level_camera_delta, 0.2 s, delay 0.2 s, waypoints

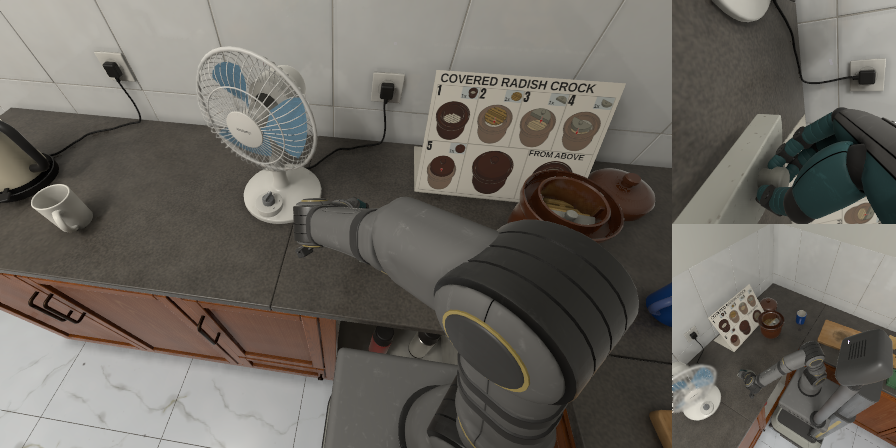R 67 536 385, 58 82 0, 0 0 100, 14, tips 14 27 104, 18 52 105, 3 54 105. Base. Camera 643, 0 80 59, 100 0 0

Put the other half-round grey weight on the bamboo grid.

R510498511500500500486t500512496i499492497m500495498 B500500500
